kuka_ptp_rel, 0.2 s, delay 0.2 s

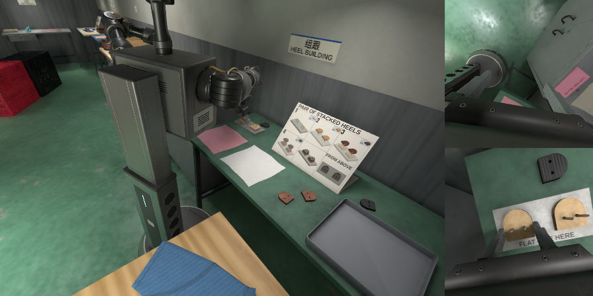R joints 82 -10 -118 47 -62 -8 -8, 659 -40 42, 32 -13 -94, -35 -94 1, 57. L joints 132 60 -134 133 -72 10 66, 379 398 241, 0 0 -100, 100 -1 0, 110. Torso joints 783. Base. Camera -503 -624 723, 68 44 -59, 56 -83 3

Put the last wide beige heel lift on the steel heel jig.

R: PTP_REL {A1 -0.13, A2 -0.14, A3 -0.09, A4 -0.43, A5 0.06, A6 0.19, A7 -0.22}
R: GRIP(78.1)
L: PTP_REL {A1 -0.05, A2 -0.06, A3 0.01, A4 -0.09, A5 0.03, A6 0.02, A7 -0.03}
